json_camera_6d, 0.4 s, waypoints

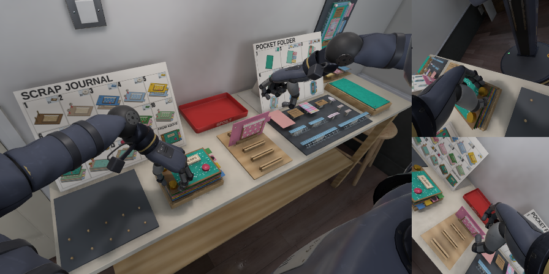R 212 -102 672, -6 72 69, -77 -48 43, 23, tips 16 20 107, 17 74 107, 6 44 74, -10 40 66, -22 39 59. L -92 128 609, -6 72 70, -99 -12 5, 32, tips 15 -23 124, 24 -70 126, 6 -70 125, -10 -40 66, -21 -40 59. Base. Camera 598, 6 -72 -69
{"right": {"position": [0.212, -0.102, 0.672], "rotation": [-0.636, 0.508, -0.580, -0.769, -0.477, 0.426], "gripper": 0.023, "thumb": [0.016, 0.020, 0.107], "index": [0.017, 0.074, 0.107], "middle": [0.006, 0.044, 0.074], "ring": [-0.010, 0.040, 0.066], "little": [-0.022, 0.039, 0.059]}, "left": {"position": [-0.092, 0.128, 0.609], "rotation": [-0.123, 0.686, -0.717, -0.991, -0.125, 0.050], "gripper": 0.032, "thumb": [0.015, -0.023, 0.124], "index": [0.024, -0.070, 0.126], "middle": [0.006, -0.070, 0.125], "ring": [-0.010, -0.040, 0.066], "little": [-0.021, -0.040, 0.059]}, "base": [0.000, 0.000, 0.000]}

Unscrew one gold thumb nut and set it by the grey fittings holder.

{"right": {"position": [0.213, -0.102, 0.672], "rotation": [-0.640, 0.506, -0.578, -0.766, -0.475, 0.433], "gripper": 0.023, "thumb": [0.016, 0.020, 0.107], "index": [0.016, 0.073, 0.107], "middle": [0.006, 0.044, 0.074], "ring": [-0.010, 0.040, 0.066], "little": [-0.021, 0.039, 0.059]}, "left": {"position": [-0.091, 0.129, 0.609], "rotation": [-0.844, 0.334, -0.420, -0.533, -0.611, 0.585], "gripper": 0.032, "thumb": [0.015, -0.023, 0.124], "index": [0.024, -0.070, 0.125], "middle": [0.006, -0.070, 0.125], "ring": [-0.010, -0.040, 0.066], "little": [-0.021, -0.040, 0.059]}, "base": [0.000, 0.000, 0.000]}
